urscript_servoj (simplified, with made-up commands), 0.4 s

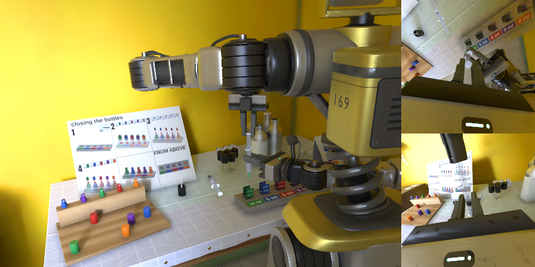R joints 12 14 -82 102 -75 -45 90, 327 133 915, 80 60 -2, 60 -80 0, 15. L joints 82 45 -86 127 -95 92 -126, 332 137 998, 0 0 -100, -47 -88 0, 16. Torso joints 473. Base. Camera -532 367 1293, 94 -9 -31, -11 -99 -4
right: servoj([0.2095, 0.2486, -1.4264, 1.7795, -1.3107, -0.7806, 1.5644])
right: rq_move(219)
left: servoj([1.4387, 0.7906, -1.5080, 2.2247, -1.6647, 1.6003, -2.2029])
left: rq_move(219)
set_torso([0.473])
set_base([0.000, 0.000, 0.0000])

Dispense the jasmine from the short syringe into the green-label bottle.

right: servoj([0.2103, 0.2480, -1.4261, 1.7807, -1.3189, -0.7808, 1.5666])
right: rq_move(255)
left: servoj([1.4217, 0.7865, -1.5229, 2.2196, -1.6863, 1.5878, -2.2025])
left: rq_move(235)
set_base([0.000, 0.000, 0.0004])
